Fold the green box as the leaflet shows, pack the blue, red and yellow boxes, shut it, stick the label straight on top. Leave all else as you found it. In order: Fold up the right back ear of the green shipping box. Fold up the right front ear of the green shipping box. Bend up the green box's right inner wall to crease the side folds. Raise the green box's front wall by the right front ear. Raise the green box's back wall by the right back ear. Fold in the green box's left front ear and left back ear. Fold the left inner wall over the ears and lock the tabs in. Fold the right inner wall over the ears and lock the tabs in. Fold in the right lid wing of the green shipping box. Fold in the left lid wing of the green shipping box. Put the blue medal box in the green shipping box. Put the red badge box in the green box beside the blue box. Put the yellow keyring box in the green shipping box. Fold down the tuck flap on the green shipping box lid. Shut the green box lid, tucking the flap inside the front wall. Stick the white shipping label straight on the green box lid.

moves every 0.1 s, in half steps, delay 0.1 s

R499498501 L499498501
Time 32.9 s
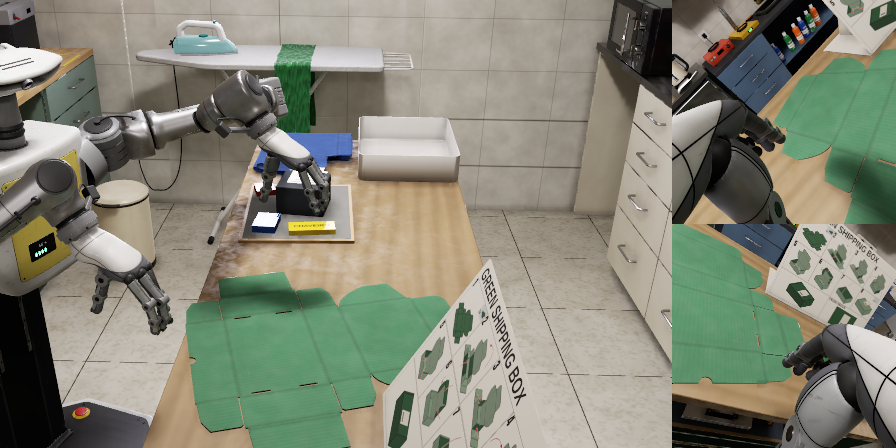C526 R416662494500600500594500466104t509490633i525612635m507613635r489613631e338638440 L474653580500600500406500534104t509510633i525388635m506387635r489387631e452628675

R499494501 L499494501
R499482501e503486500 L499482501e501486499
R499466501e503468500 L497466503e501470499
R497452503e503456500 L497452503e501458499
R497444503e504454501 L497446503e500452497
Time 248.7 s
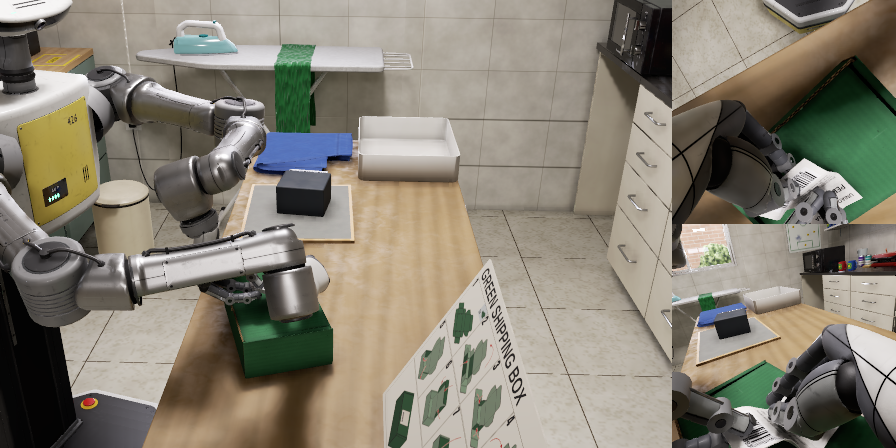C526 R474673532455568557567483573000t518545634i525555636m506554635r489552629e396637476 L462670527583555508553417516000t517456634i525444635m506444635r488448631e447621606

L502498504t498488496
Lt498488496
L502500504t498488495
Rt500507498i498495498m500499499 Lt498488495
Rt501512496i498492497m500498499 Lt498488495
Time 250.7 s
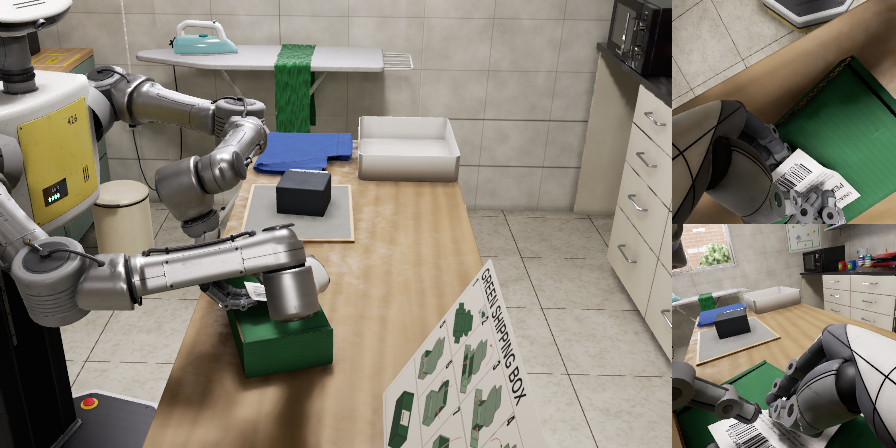C526 R474673532454568557567483573000t518546634i526555636m506554635r489552629e396637476 L462670527583555508553417516017t516466634i525432635m506433635r488433631e447621606

hold
Rm501500500 L499498501
L493498499
L486498498
L480500495
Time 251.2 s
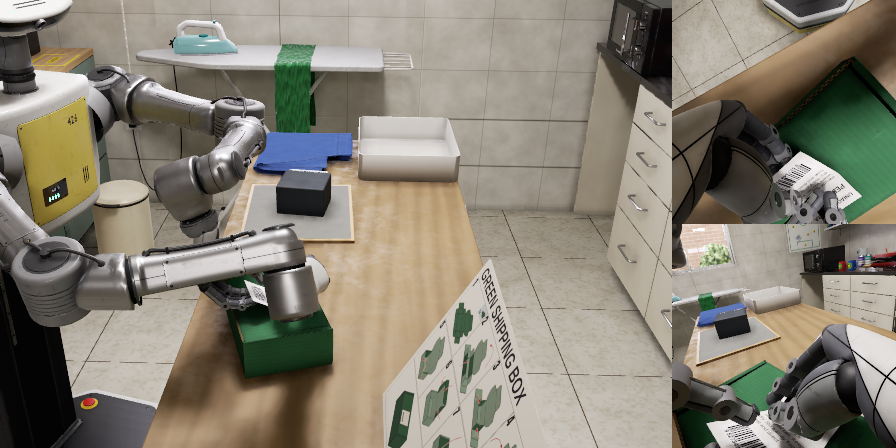C526 R474673532454568557567484573000t518545633i525556636m507554635r489552629e396637476 L461670527583555508553417516017t516466634i525433635m506433635r488433631e447621606

L477500495
L472500492
L462496491
L447492491
L449490493e487488479
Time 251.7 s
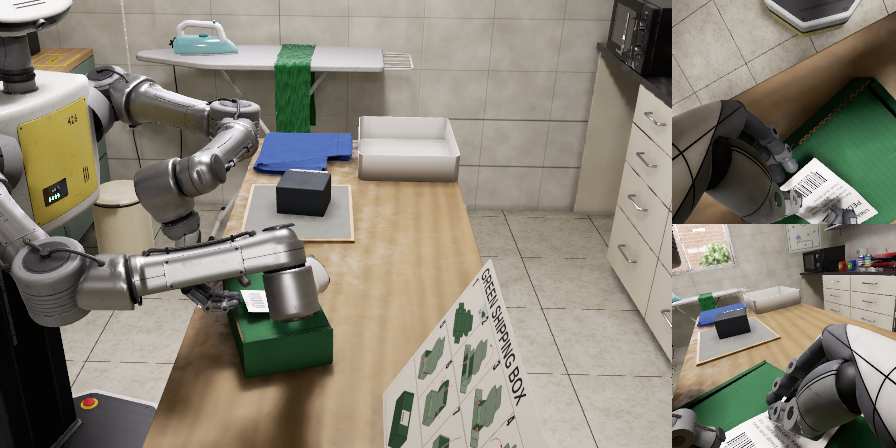C526 R474673532454568557567483573000t518545633i525556636m507554635r489552629e396637476 L451669524583555508553417516017t516466634i525433635m506434635r488433631e444620602

L470494497
hold
Rr499503502
hold
R496506502 L489494506e498490496
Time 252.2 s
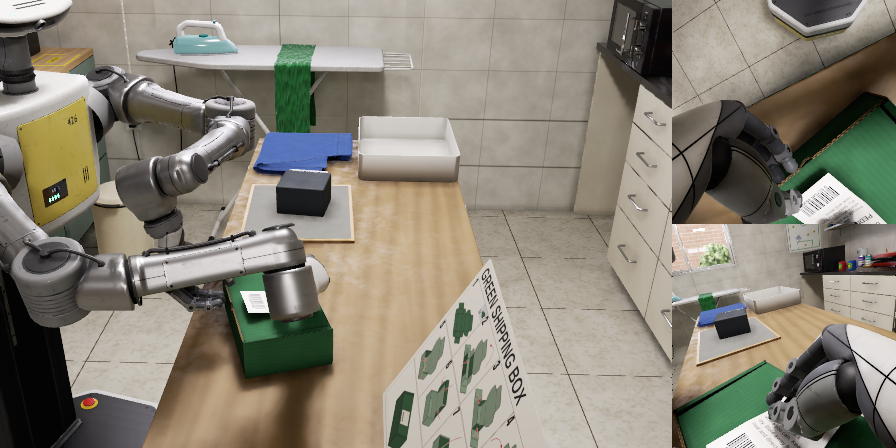C526 R474673532454568557567483573000t518545633i525556636m507554635r489551629e396637476 L448669524583555508553417516017t516466634i525433635m506434635r488433631e443619600

R496496502e503492503 L464482512e496470499
R492484500 L441470521e497452500
R476472496 L433460538e500438508
R462474494 L435454554e505430521
R456490491 L442452561e506438525
